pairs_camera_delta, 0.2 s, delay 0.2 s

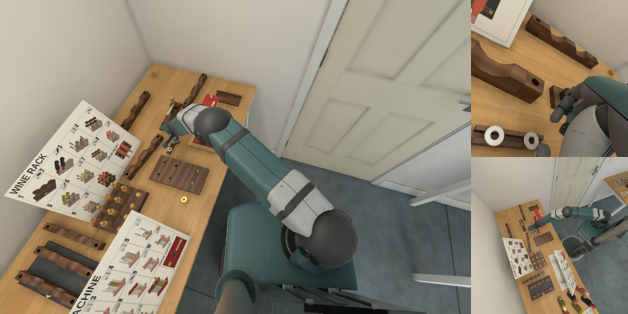R -309 -93 1044, 0 45 89, -68 -65 33, 19, tips 16 23 107, 17 71 108, 6 44 74. Base. Head 4 64. Camera 929, 0 -44 -90

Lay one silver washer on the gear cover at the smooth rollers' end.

position x=-1 y=+15 z=+26 rotation rx=+0.0 ry=-0.1 rz=+0.0 grip=+1 thumb thumb_x=+0 thumb_y=+0 thumb_z=+0 index index_x=+0 index_y=+0 index_z=+0 middle middle_x=+0 middle_y=+0 middle_z=+0 | base forward=+0 left=+0 turn_left=+0.0
